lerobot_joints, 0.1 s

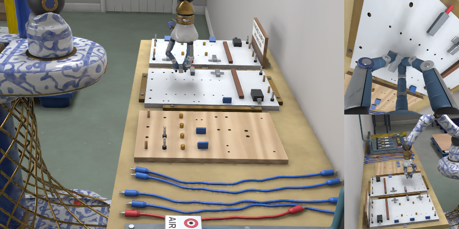R joints -26 36 -19 110 17 37 -4, 489 82 91, 0 -1 -100, 100 1 0, 10, tips 0 -23 146, 6 5 144, -7 5 144. Torso joints 587. Base. Camera 427 -1410 681, 2 88 -47, 100 -1 2
{"j1.pos": -25.9, "j2.pos": 35.6, "j3.pos": -18.5, "j4.pos": 110.3, "j5.pos": 17.4, "j6.pos": 36.8, "j7.pos": -3.8, "grip.pos": 7, "thumb_x.pos": 0.0, "thumb_y.pos": -22.6, "thumb_z.pos": 146.1, "index_x.pos": 5.8, "index_y.pos": 4.8, "index_z.pos": 144.1, "middle_x.pos": -6.7, "middle_y.pos": 5.0, "middle_z.pos": 144.5, "t1.pos": 586.8, "forward.pos": 0.0, "left.pos": 0.0, "turn_left.pos": 0.0}

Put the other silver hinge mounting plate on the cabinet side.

{"j1.pos": -33.0, "j2.pos": 35.1, "j3.pos": -18.3, "j4.pos": 111.6, "j5.pos": 17.5, "j6.pos": 36.1, "j7.pos": 3.5, "grip.pos": 0, "thumb_x.pos": 0.0, "thumb_y.pos": -14.5, "thumb_z.pos": 142.8, "index_x.pos": -0.3, "index_y.pos": -0.3, "index_z.pos": 140.0, "middle_x.pos": 0.9, "middle_y.pos": -0.6, "middle_z.pos": 139.7, "t1.pos": 586.8, "forward.pos": 0.2, "left.pos": 0.0, "turn_left.pos": 0.0}
